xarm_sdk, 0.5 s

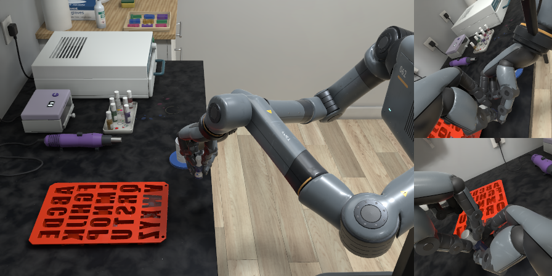R 616 -15 100, 7 86 -50, 96 -20 -20, 3, tips 17 34 122, 25 62 125, 6 45 64, -14 43 56. L 620 -8 137, 0 0 -100, -68 73 0, 1, tips 25 -36 122, 24 -56 125, 6 -51 124, -14 -43 56. Camera 642 875 808, -4 -82 -57, -100 4 2
right.set_servo_cartesian([616.1, -15.3, 99.9, -158.8, -57.4, 60.3])
right.set_gripper_position(23)
right.move_thumb(16.9, 34.2, 122.4)
right.move_index(24.8, 61.7, 125.0)
right.move_middle(5.6, 44.9, 63.6)
right.move_ring(-13.6, 43.2, 56.2)
left.set_servo_cartesian([619.9, -8.1, 137.3, -179.8, -0.1, -136.8])
left.set_gripper_position(12)
left.move_thumb(25.2, -35.9, 122.4)
left.move_index(24.3, -56.3, 124.6)
left.move_middle(5.6, -51.2, 124.0)
left.move_ring(-13.6, -43.2, 56.2)

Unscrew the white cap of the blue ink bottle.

right.set_servo_cartesian([616.7, -16.8, 101.0, -158.9, -57.6, 60.3])
right.set_gripper_position(0)
right.move_thumb(22.3, 44.1, 119.6)
right.move_index(23.7, 46.1, 119.1)
right.move_middle(5.6, 44.9, 63.8)
right.move_ring(-13.5, 43.3, 56.1)
left.set_servo_cartesian([616.3, -8.7, 136.1, -180.4, 0.0, -112.0])
left.set_gripper_position(0)
left.move_thumb(17.3, -43.5, 120.2)
left.move_index(23.3, -45.4, 120.8)
left.move_middle(5.6, -50.2, 123.2)
left.move_ring(-13.5, -43.2, 56.1)
